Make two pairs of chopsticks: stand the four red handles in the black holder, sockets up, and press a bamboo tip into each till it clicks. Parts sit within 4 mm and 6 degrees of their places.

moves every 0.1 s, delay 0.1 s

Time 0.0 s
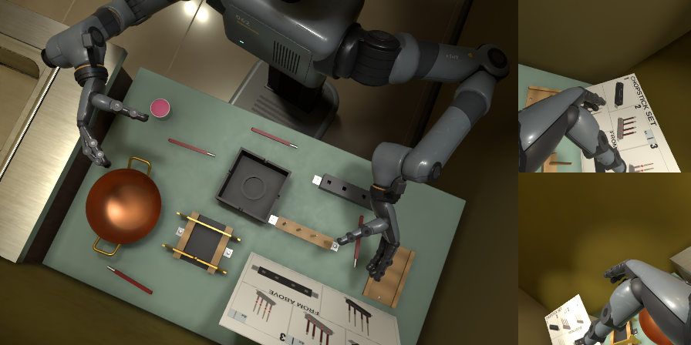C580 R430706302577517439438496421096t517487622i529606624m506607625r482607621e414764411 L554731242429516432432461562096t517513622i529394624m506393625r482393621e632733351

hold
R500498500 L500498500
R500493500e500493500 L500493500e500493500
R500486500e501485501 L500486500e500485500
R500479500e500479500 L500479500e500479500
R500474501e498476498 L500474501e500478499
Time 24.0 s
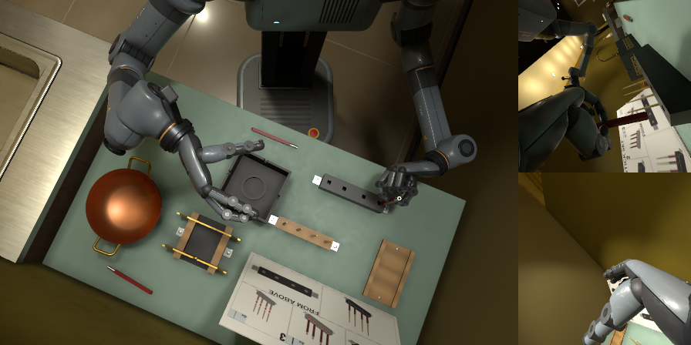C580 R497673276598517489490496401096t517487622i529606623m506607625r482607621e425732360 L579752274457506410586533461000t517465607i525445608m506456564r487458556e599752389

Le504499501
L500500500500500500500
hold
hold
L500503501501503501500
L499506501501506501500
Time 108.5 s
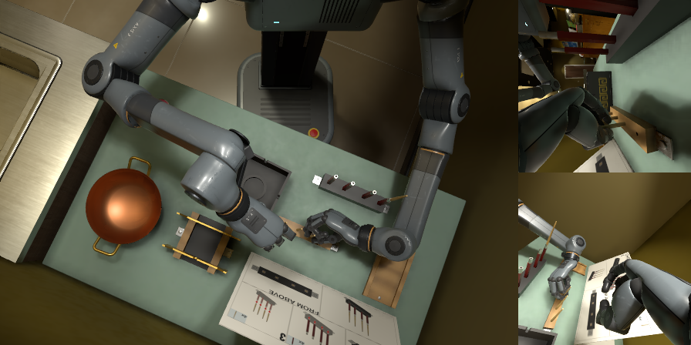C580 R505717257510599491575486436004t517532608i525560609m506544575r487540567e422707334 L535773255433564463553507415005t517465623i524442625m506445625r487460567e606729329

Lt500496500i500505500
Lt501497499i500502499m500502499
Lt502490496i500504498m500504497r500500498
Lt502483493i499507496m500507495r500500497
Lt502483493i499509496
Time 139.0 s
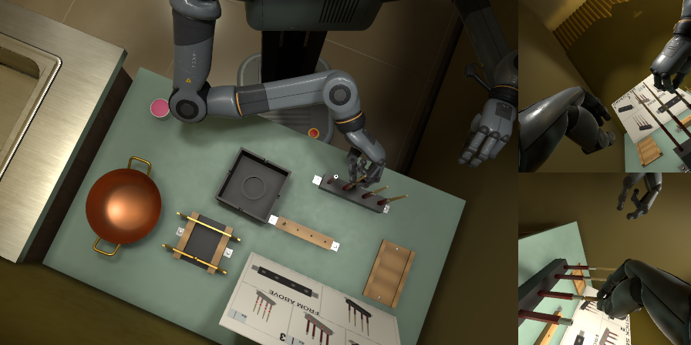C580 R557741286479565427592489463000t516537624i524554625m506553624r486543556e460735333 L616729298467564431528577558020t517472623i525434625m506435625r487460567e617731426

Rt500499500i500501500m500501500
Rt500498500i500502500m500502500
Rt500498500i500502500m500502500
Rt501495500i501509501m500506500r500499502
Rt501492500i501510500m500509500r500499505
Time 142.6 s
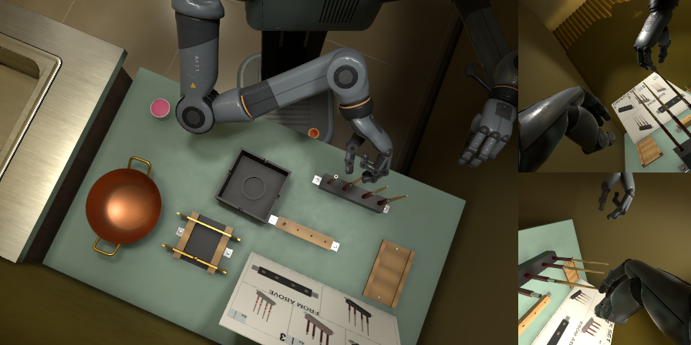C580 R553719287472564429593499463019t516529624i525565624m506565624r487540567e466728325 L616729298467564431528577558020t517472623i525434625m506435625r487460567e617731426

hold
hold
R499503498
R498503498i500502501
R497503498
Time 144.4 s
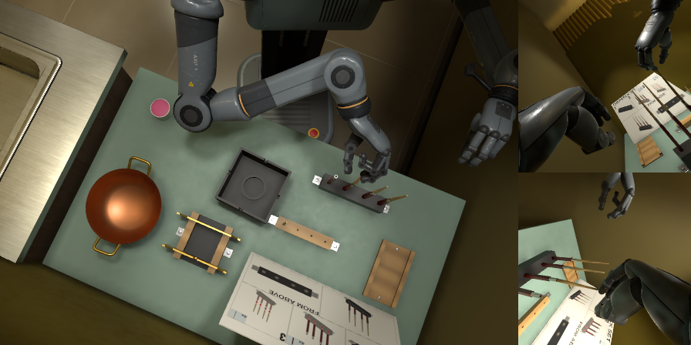C580 R552719287473564428593498463018t516529624i525563624m506565624r487540567e465729326 L615729298467564431528577558020t517472623i525434625m506435625r487460567e617731426

hold
Ri501508502
Ri501508502
hold
Ri501508502
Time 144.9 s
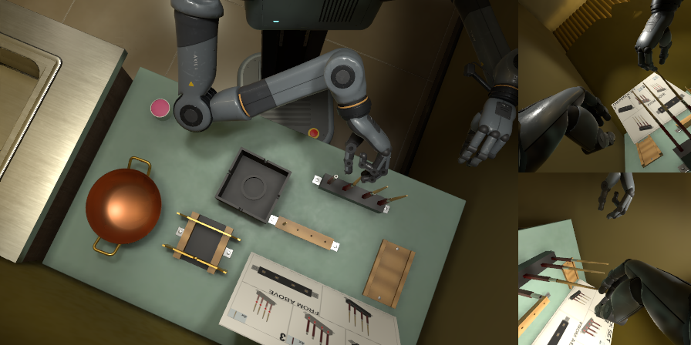C580 R552719287473564428593498463019t516529624i525564624m506565624r487540567e465729326 L615729298467564431528577558020t517472623i525434625m506435625r487460567e617731426

R499509497
R499506498501501502500i500505502
hold
R499505498501500502500i500503501
R499496498i500501501
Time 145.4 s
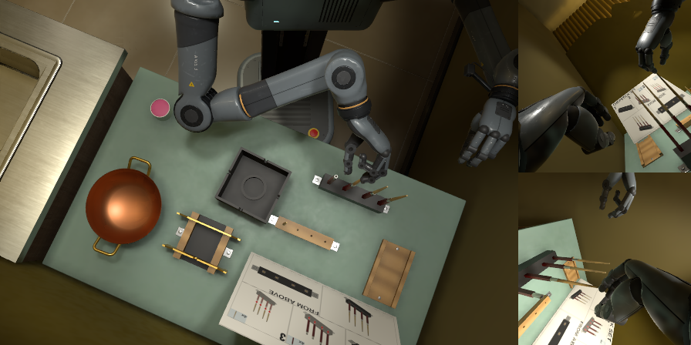C580 R552720287472564428593498463021t516529624i525569626m506565624r487540567e465729326 L616729298467564431528577558020t517472623i525434625m506435625r487460567e617731426

R498487497i500501500
R494483494500503500500i500498500
R487486492500507500500i500496499
R478493487499512499500i500496499
R472503481498515498500
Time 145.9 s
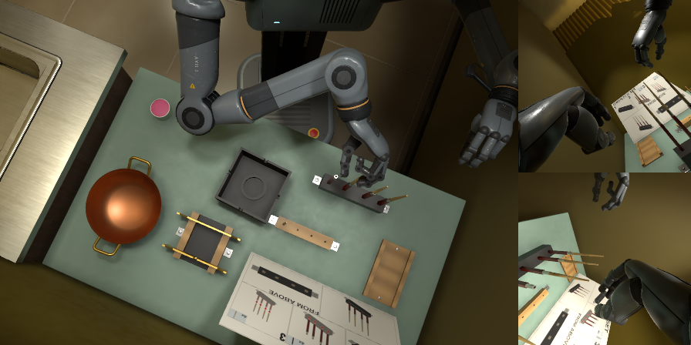C580 R546714283465564432589499454020t516529624i525567626m506565624r487540567e466727324 L616729298467564431528577558020t517472623i525434625m506435625r487460567e617731426

R470518479498516498500e481504507
R471532480499515499500
R477541484499512499500
R482545488499509499500
R486548491499507500500
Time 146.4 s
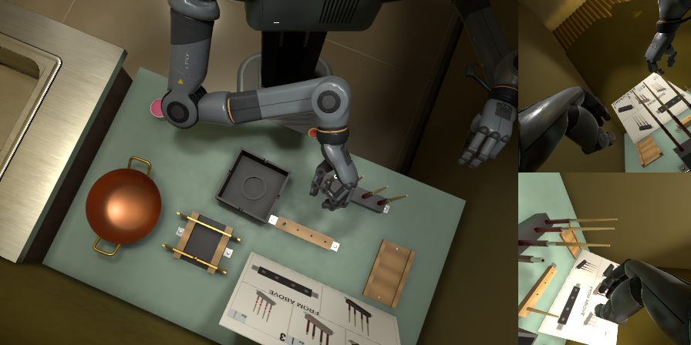C580 R532731274451564441575495433020t516529624i525565625m506565624r487540567e456732331 L616729298467564431528577558020t517472623i525434625m506435625r487460567e617731426

R488550492499506500500
R489550493500506499500e489508514
R490549494500505499500e491507512
R492544495500504499500e494506511
R493538496500503500500
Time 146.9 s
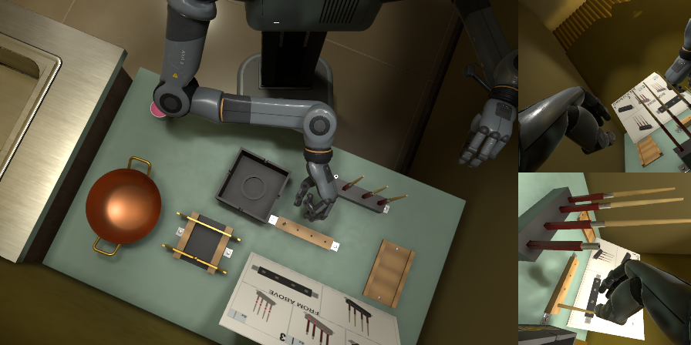C580 R526757270446564445567494426020t516529624i525565625m506565624r487540567e451736338 L616729298467564431528577558020t517472623i525434625m506435625r487460567e617731426

R495529497500502500500
R497519498
R499510499
R499504500500501500500
hold
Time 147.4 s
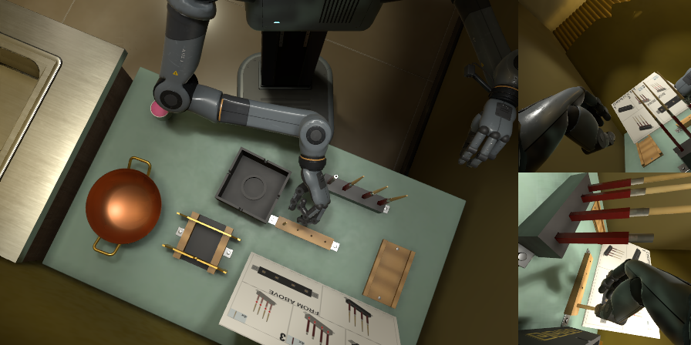C580 R525767269444564447565494425020t516529624i525565625m506565624r487540567e450738341 L616729298467564431528577558020t517472623i525434625m506435625r487460567e617731426

hold
hold
R495505496500499499500
R490510492
R488512490
R488511490
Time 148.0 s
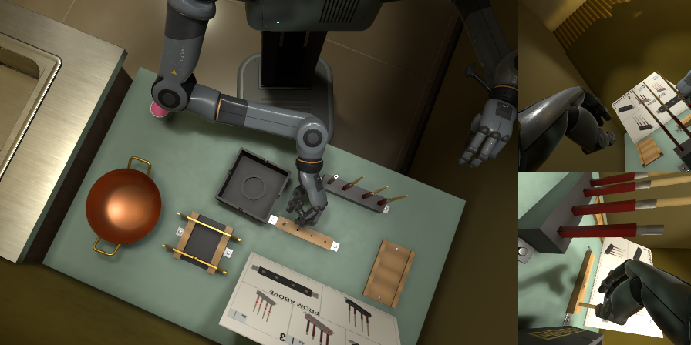C580 R522770267445564446566493425020t516529624i525565625m506565624r487540567e448737341 L616729298467564431528577558020t517472623i525434625m506435625r487460567e617731426

R489509491
R491507493
R493505493
R493504494
R496502496
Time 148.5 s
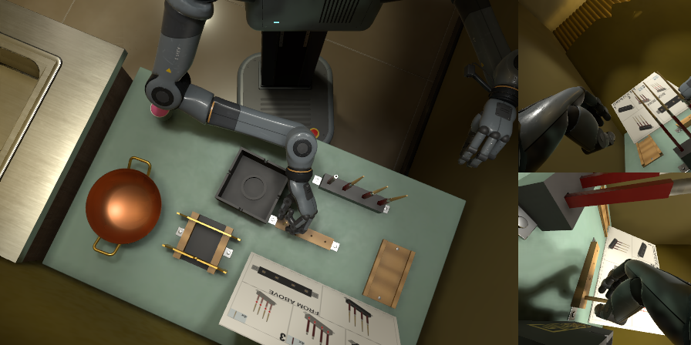C580 R517774263445564446566493425020t516529624i525565625m506565624r487540567e445736342 L616729298467564431528577558020t517472623i525434625m506435625r487460567e617731426

R498501499
hold
Rt500504500i500495500m500498501
Rt500506500i499493500m500496501
Rm500495500
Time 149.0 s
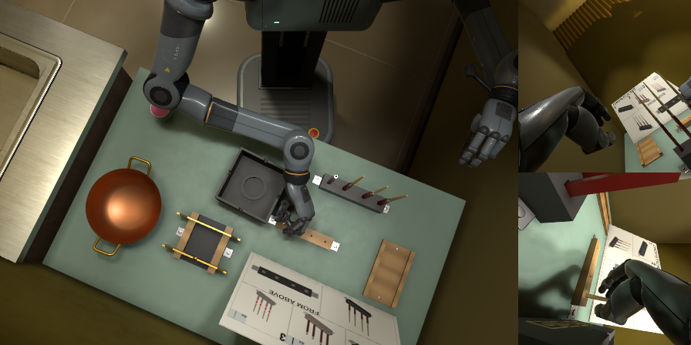C580 R516774262445564446566493425017t516530624i525563625m506564625r487540567e445736342 L616729298467564431528577558020t517472623i525434625m506435625r487460567e617731426

Rt500505499i499493499m500494499
Rt500505499i499493499m500494499
Rt500505500i499494500m500495500
Rt500499500i500499500m500495500
Ri500500499m500495500
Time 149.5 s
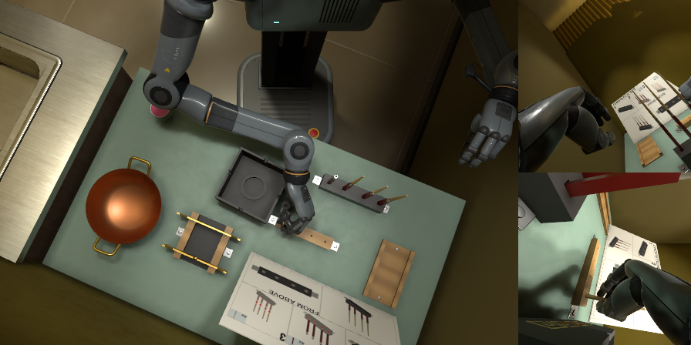C580 R516774262445564446566493425004t516536624i524556625m506556624r487540567e445736342 L616729298467564431528577558020t517472623i525434625m506435625r487460567e617731426

Rt501505498i500495498m500499499
R500500500t502513496i499492497m500497497r500500497
Rt502519493i499489496m500495496
Rt502519494i499488496r500500497
Rt503517494r500500497
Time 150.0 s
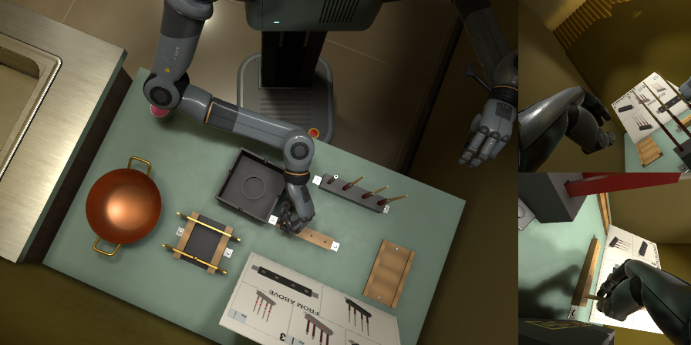C580 R516774262445564446566493425000t516537623i524555625m506552623r487540565e445736342 L616729298467564431528577558020t517472623i525434625m506435625r487460567e617731426

Rr500500497
Ri499487495
Rr500500497
hold
hold
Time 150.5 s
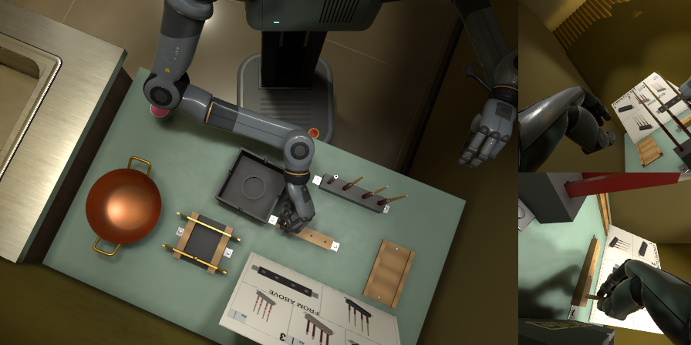C580 R516774262445564446566493425000t516538623i524556625m506551623r487541560e445736342 L616729298467564431528577558020t517472623i525434625m506435625r487460567e617731426

R500498500r500501498
R500495500
R499491500e497496497
R499489500r500501498e496496496
R500488500
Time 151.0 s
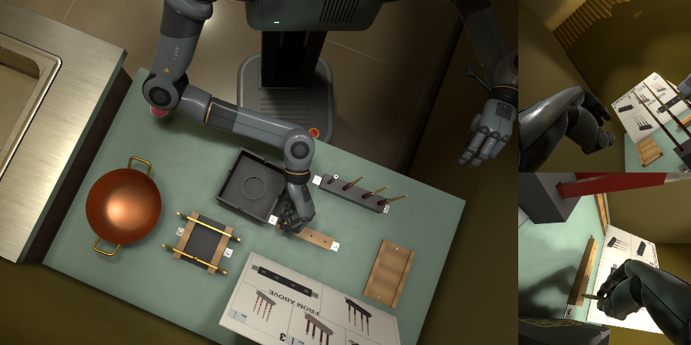C580 R516771262445564446566493425000t516538623i524555625m506551622r487542558e444735341 L616729298467564431528577558020t517472623i525434625m506435625r487460567e617731426

R500488500
R500490500
R500493500
R500496500
R500498500
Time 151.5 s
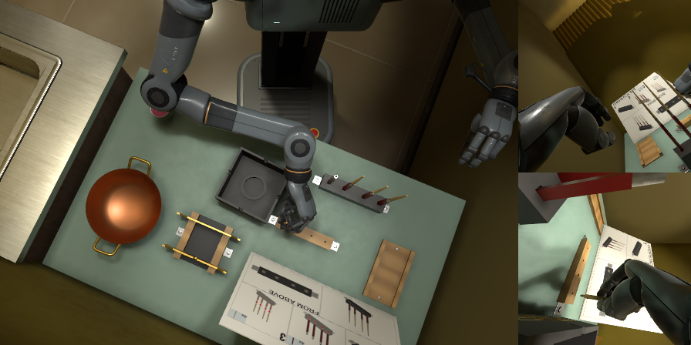C580 R516766262445564446566493425000t516538623i524555625m506551622r486542556e444735340 L616729298467564431528577558020t517472623i525434625m506435625r487460567e617731426

hold
hold
R506492503501496501500
R512484505503493503500i499486495m500497499
R518476508506490504500
R521470511507487504500
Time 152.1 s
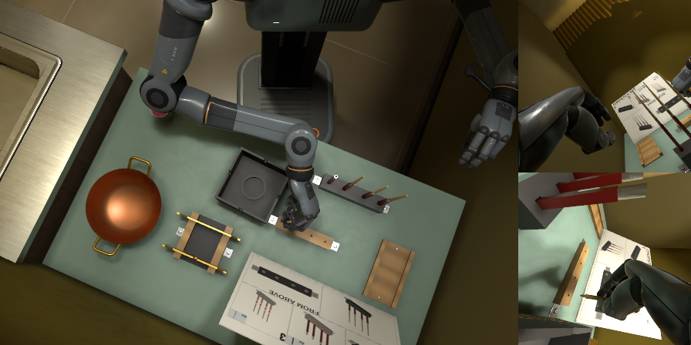C580 R519763263447564445570496428000t516538623i524555625m506551623r486542556e444734339 L616729298467564431528577558020t517472623i525434625m506435625r487460567e617731426

R521464515507485504500e500486484
R518461518507484503500
R515460519506484502500
R513461520506483501500
R511465521505483499500
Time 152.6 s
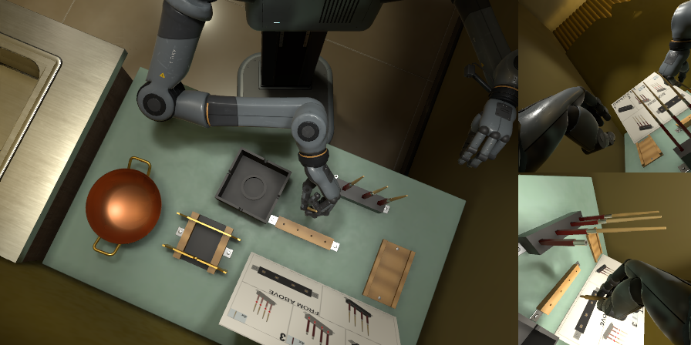C580 R530742272460569439588510453000t516538623i524555626m506551623r486542556e444726330 L616729298467564431528577558020t517472623i525434625m506435625r487460567e617731426

R510470521504483498500
R509475520503483497500
R509481519502482497500
R509489517501482496500
R510495515500483495500
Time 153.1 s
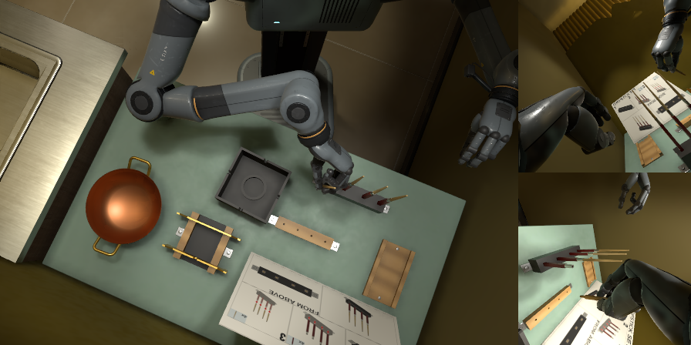C580 R537728283485574434599508486000t516538623i524555626m506551623r486542556e438721330 L616729298467564431528577558020t517472623i525434625m506435625r487460567e617731426

R510502513499483495500
R511508510498484495500
R511513507498485495500
R510515505498487496500
R508512504498491497500
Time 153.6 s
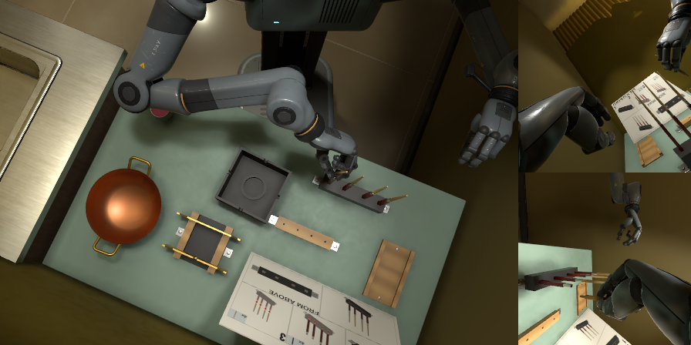C580 R543732289512572432599499516000t516538623i524555626m506551623r486542556e432722336 L616729298467564431528577558020t517472623i525434625m506435625r487460567e617731426

R505508503499494498500
R503505501500496498500
hold
hold
hold
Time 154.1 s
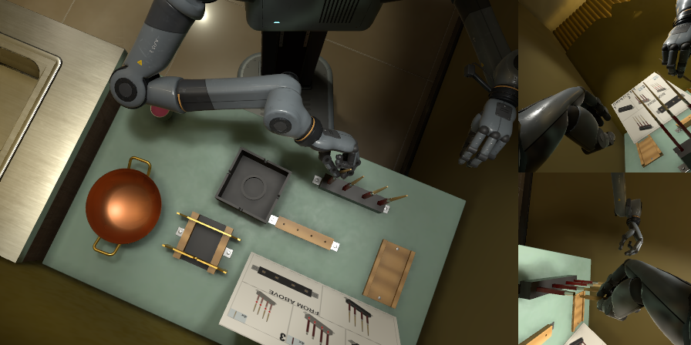C580 R546735290520571432597496524000t516538623i524555626m506551623r486542556e431722337 L616729298467564431528577558020t517472623i525434625m506435625r487460567e617731426

hold
R501503501498500498500
R501506501496500496500
R500507501495500494500
R500507501495500494500
R500507501496500496500
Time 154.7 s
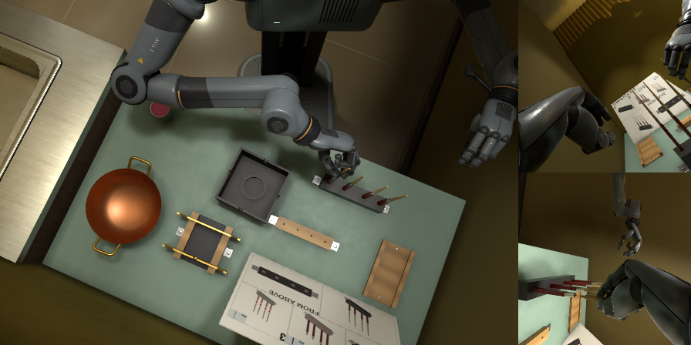C580 R546737290524566429597492525000t516538623i524555626m506551623r486542556e430726342 L616729298467564431528577558020t517472623i525434625m506435625r487460567e617731426

R501506500498500498500
R501505500
R500505500
R499506500
R499505500
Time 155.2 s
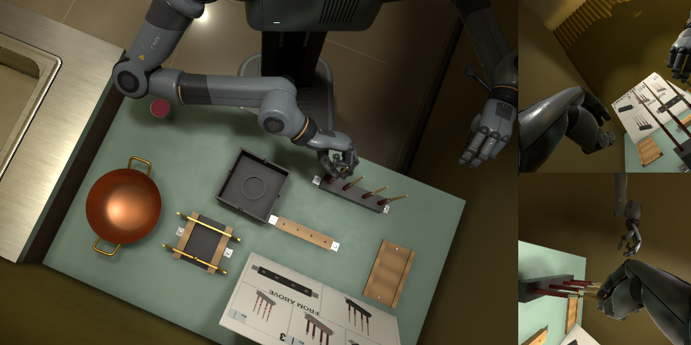C580 R547740290526563427596489525000t516538623i524555626m506551623r486542556e429729347 L616729298467564431528577558020t517472623i525434625m506435625r487460567e617731426

R500503500
hold
R500502499
hold
hold
R499503499
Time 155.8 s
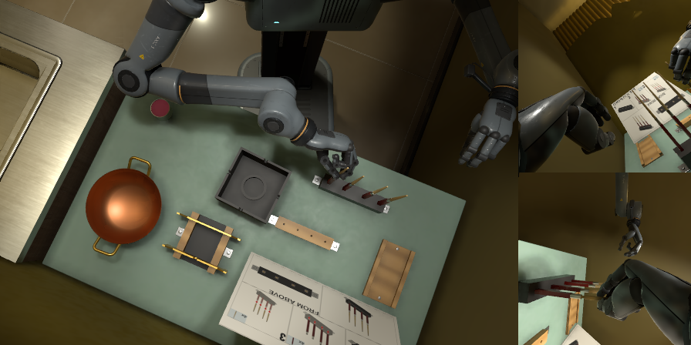C580 R547741290526563427596489525000t515538623i524555626m506552623r486542556e430729347 L616729298467564431528577558020t517472623i525434625m506435625r487460567e617731426

R499505499
R499506499
R500506499
Rt505515495i499486494
hold
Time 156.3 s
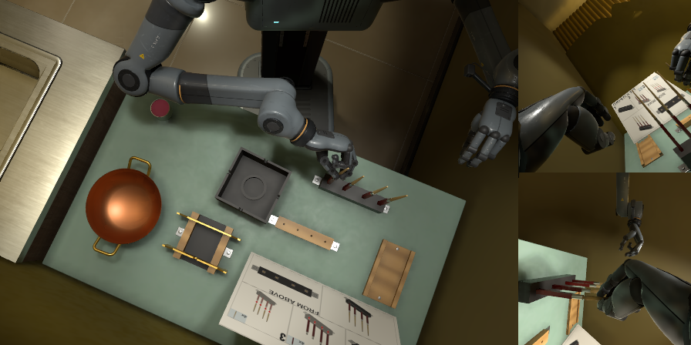C580 R547742290527562427596489525000t515538623i524555626m506552623r486542556e430729347 L616729298467564431528577558020t517472623i525434625m506435625r487460567e617731426

hold
R499502499500500500500
R499501499t504512496i499490496m500497498
Rt501504499i500497499m500499500
R499501500t500499500i500501500m500501500
Rt500499500i500501500
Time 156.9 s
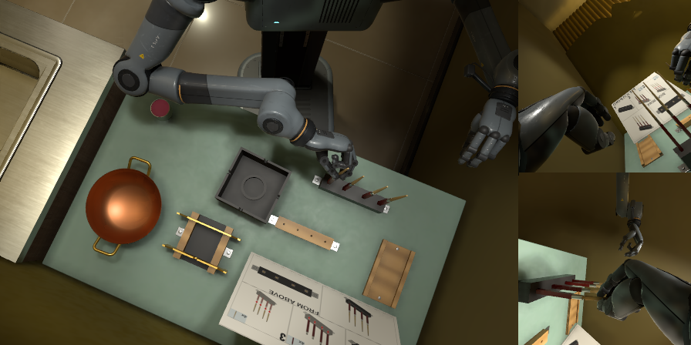C580 R546742290527562426596489525000t515537623i524555625m506552624r486542556e429729348 L616729298467564431528577558020t517472623i525434625m506435625r487460567e617731426

Rt500498500i500501500m500502500
Rt500498500i500502500m500503500
Rt500494500i501509500m500508500r500499502
Rt501492500i501509499m500510500r500499505
Rt501494500m500509501r500499505
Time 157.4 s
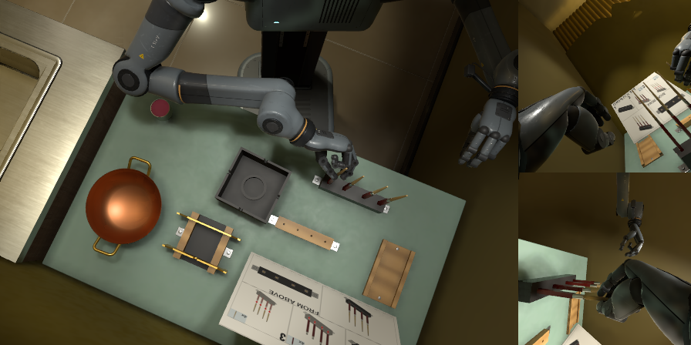C580 R546742290526562427596489525010t515533623i525561625m506558624r487542557e429729348 L616729298467564431528577558020t517472623i525434625m506435625r487460567e617731426

Rt501497500r500499505
Rt501500500r500499505
Ri500499500r500499505
R500498500i500499500
R500490500
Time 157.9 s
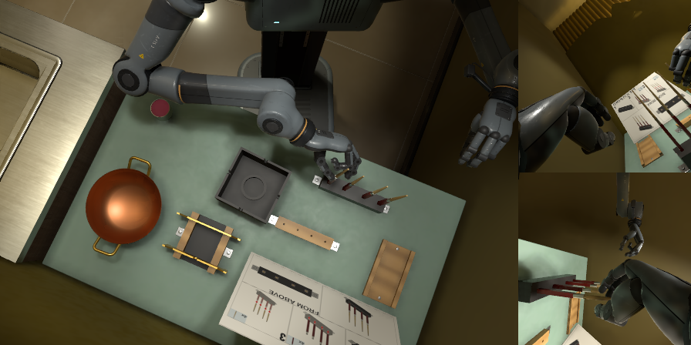C580 R546742290526562427596489525020t516529623i525565625m506565625r487540565e429729348 L616729298467564431528577558020t517472623i525434625m506435625r487460567e617731426

R500481500
R500477500
R500477501
R500476500
R501475500
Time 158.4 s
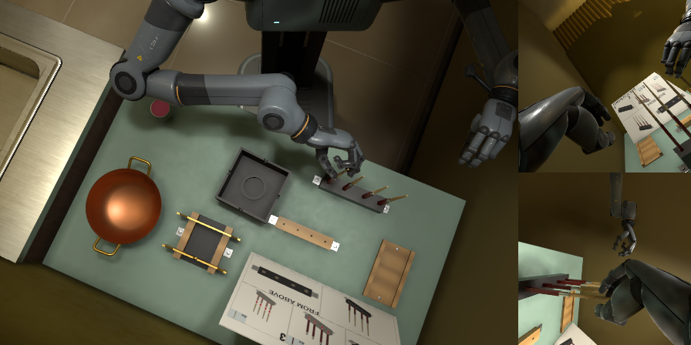C580 R546731290527562427596489525019t517529623i525565625m506565625r487540566e429725342 L616729298467564431528577558020t517472623i525434625m506435625r487460567e617731426

R500476501
R499477500500500501500
R496479498499500504500
R493482497499500507500
R492488497499500507500e503493491
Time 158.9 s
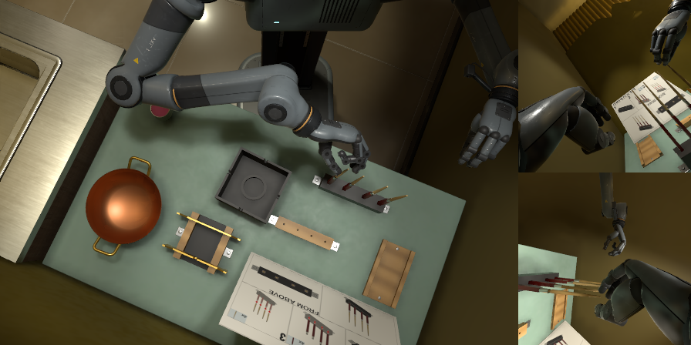C580 R545719289524563426597493525019t517529623i525565625m506565625r487540566e429717334 L616729298467564431528577558020t517472623i525434625m506435625r487460567e617731426

R493493497500500506500e509507498
R496497499e508508500
R498498500500501502500
hold
hold
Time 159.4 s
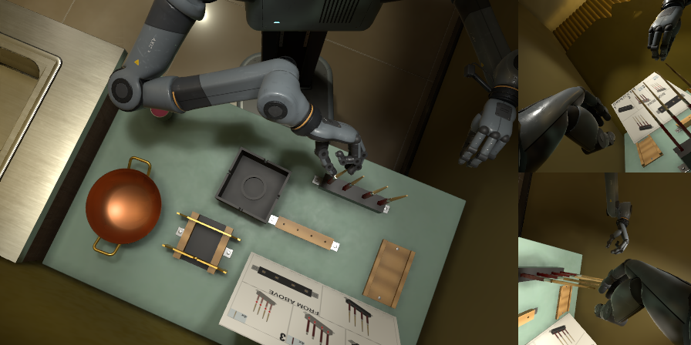C580 R542716289519564426597500525019t517529623i525565625m506565625r487540566e431719334 L616729298467564431528577558020t517472623i525434625m506435625r487460567e617731426

hold
R502503498
R503507496
R503507497
R501506499
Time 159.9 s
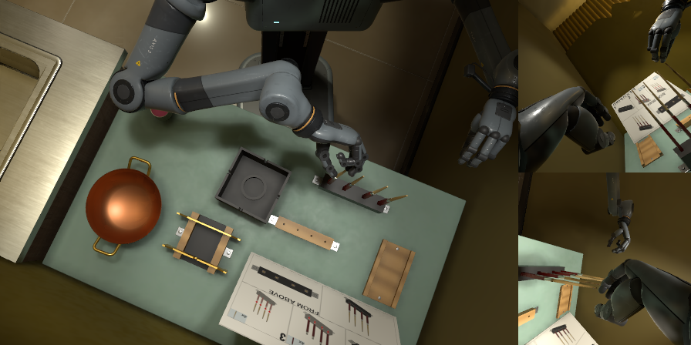C580 R543718287518564426597501524019t517529623i525565625m506565625r487540566e432720333 L616729298467564431528577558020t517472623i525434625m506435625r487460567e617731426

R500505500
R499505500
hold
R500504499
R500504499i500502501
hold
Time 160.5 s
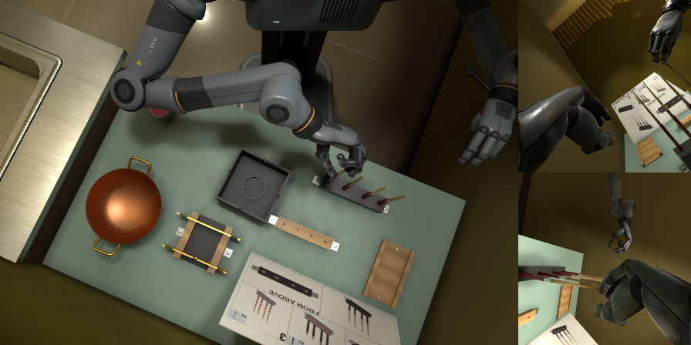C580 R544719288519564425597500524019t517529623i525563624m506565625r487540566e432720334 L616729298467564431528577558020t517472623i525434625m506435625r487460567e617731426

Ri500503501
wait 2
R498504499i500503500
R497504500
R497504500i500503501
R497504500
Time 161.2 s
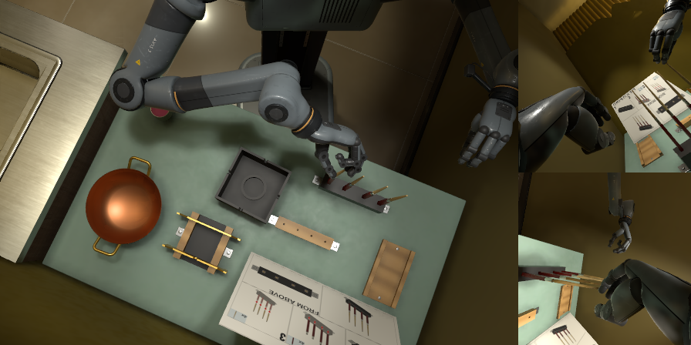C580 R543719288519564425597500524020t517529623i525565624m506565625r487540566e431720335 L616729298467564431528577558020t517472623i525434625m506435625r487460567e617731426

hold
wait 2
R499506499
R499507499
R500507500
R500508499i500502500
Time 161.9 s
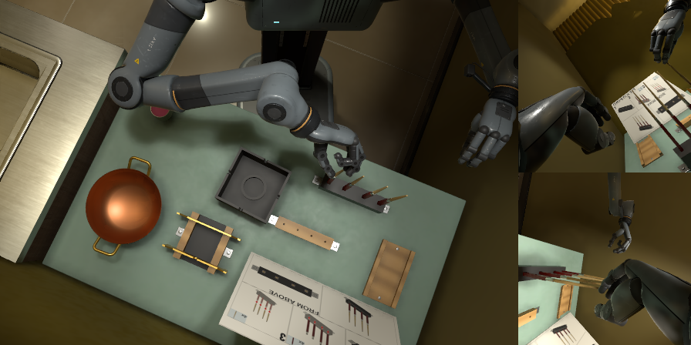C580 R542719288519563425597500525020t517529623i525565625m506565625r487540566e431720336 L616729298467564431528577558020t517472623i525434625m506435625r487460567e617731426

R500509498
R499509498
hold
Ri500503501
hold
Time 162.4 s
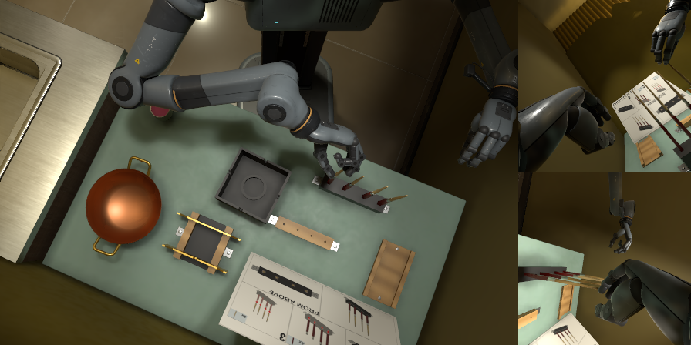C580 R542721288519564425597500525019t517529623i525564624m506565625r487540566e431721336 L616729298467564431528577558020t517472623i525434625m506435625r487460567e617731426

hold
R500497499i500503501
R500490499
R501490499e495482490
Ri500499500e487470489
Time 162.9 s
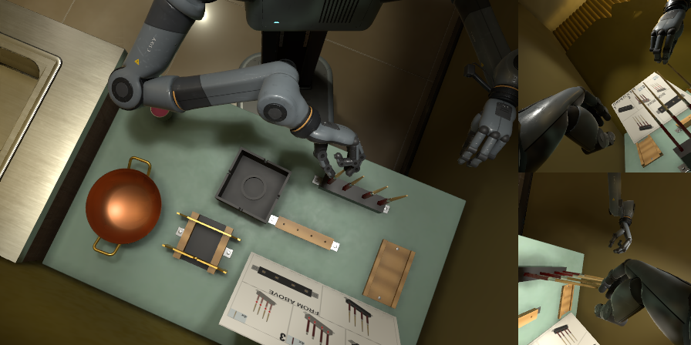C580 R543718288519564426597500524021t517529623i525567625m506565625r487540566e430717333 L616729298467564431528577558020t517472623i525434625m506435625r487460567e617731426

Ri500498499e485466490
Re487468492
Re490472494
Re492478496
Re496481496
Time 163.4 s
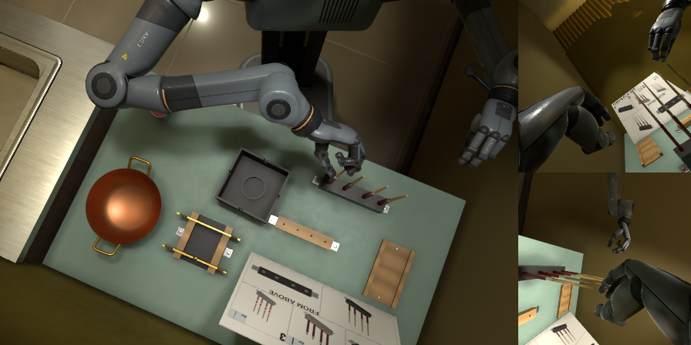C580 R542717288518564425597501524020t517529623i525565624m506565625r487540566e424701329 L616729298467564431528577558020t517472623i525434625m506435625r487460567e617731426

Re495478496
R500500501e495469495
Re496465495
Re497465496
Re499470497
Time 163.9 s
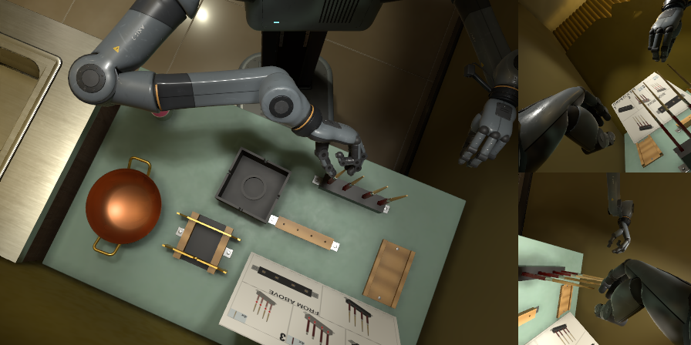C580 R542717288518564425597501524020t517529623i525565624m506565625r487540566e423689327 L616729298467564431528577558020t517472623i525434625m506435625r487460567e617731426

Re500474497
R500499501t500495500i500504500m500505500e501466498
R500492503500499500500t500490500i501510500m500510500e505447500
R499485504t500488500i501512500m500512500e509434505
R499482506e512428512
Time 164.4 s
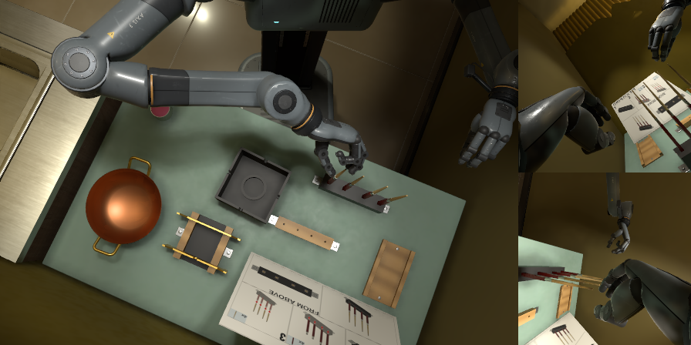C580 R542716288519563425597500524028t517525623i526569624m506569625r487540566e423669326 L615729298467564431528576558020t517472623i525434625m506435625r487460567e616731426

R499482508501500500500e515432517
R497482509e515441521
R497482510e514450523
R497480511e514454528
R496478513501500501500e513457534
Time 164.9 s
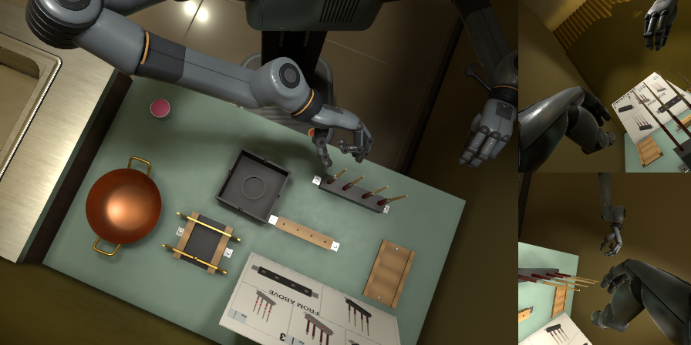C580 R541705293519563425597500525045t517516623i526578624m506578625r487540566e431632338 L616729298467564431528577558020t517472623i525434625m506435625r487460567e617731426

R497480512e510467531
R498485509e507479522
R499492504e504488512
R500497500
hold
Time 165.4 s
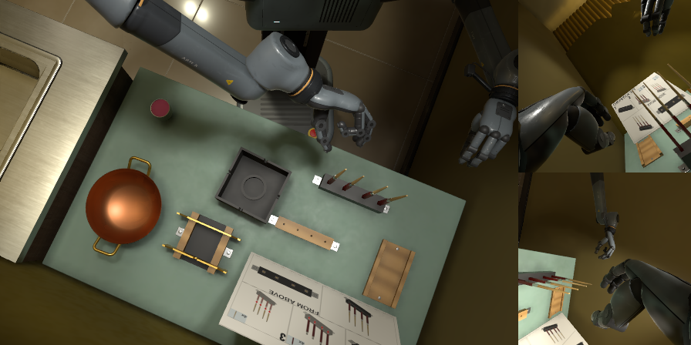C580 R540697298519564425597500525045t517516623i526578624m506578625r487540566e434622348 L616729298467564431528577558020t517472623i525434625m506435625r487460567e617731426

hold
hold
hold
hold
hold
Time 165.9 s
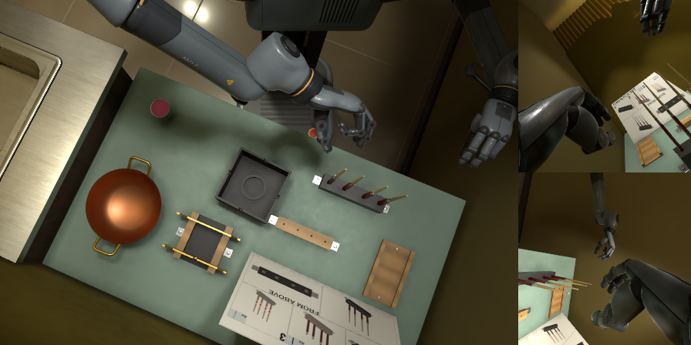C580 R540697298519564426597500525045t517516623i526578624m506578625r487540566e434621348 L616729298467564431528577558020t517472623i525434625m506435625r487460567e617731426

hold
hold
hold
hold
hold
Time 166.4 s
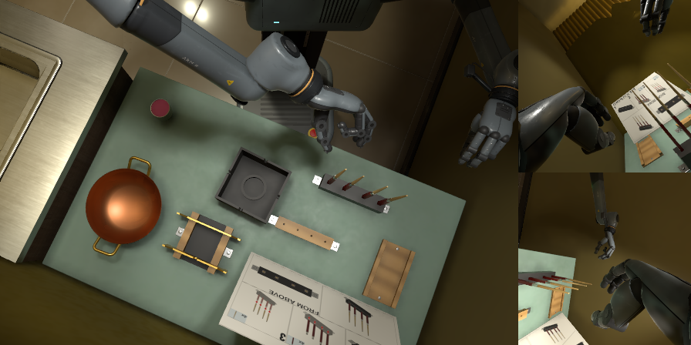C580 R540697298519564426597500525045t517516623i526578624m506578625r487540566e434621348 L616729298467564431528577558020t517472623i525434625m506435625r487460567e617731426

hold
hold
hold
hold
hold
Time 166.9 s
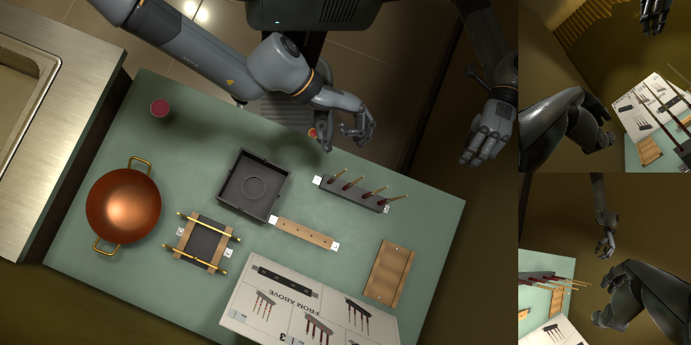C580 R540697298519564426597500525045t517516623i526578624m506578625r487540566e434621348 L616729298467564431528577558020t517472623i525434625m506435625r487460567e617731426

done
